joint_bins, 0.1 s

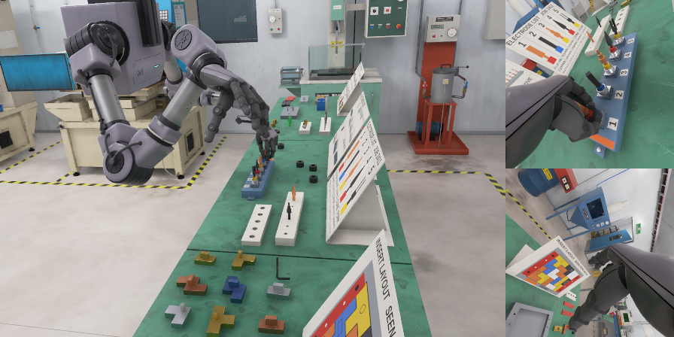R joints 25 32 122 -7 -104 -2, 483 -505 443, 2 -58 -82, 95 -23 19, 96, tips 15 -12 123, 26 105 124, 5 106 125, -16 106 122, -40 102 103. L joints -17 43 106 64 -56 -44, 370 395 63, 0 2 -100, -70 71 1, 25, tips 15 -29 124, 23 -70 125, 5 -67 125, -11 -40 62, -27 -38 56. Torso joints 613. Base. Camera 670 -1210 666, -20 90 -38, 98 20 -6

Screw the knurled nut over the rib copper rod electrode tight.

128 128 128 128 128 128 255 128 128 128 128 128 128 128 128 128 128 128 128 128 128 128 130 127 126 129 124 121 28 127 134 130 129 124 129 128 124 130 128 128 130 128 127 128 128 128 128 128
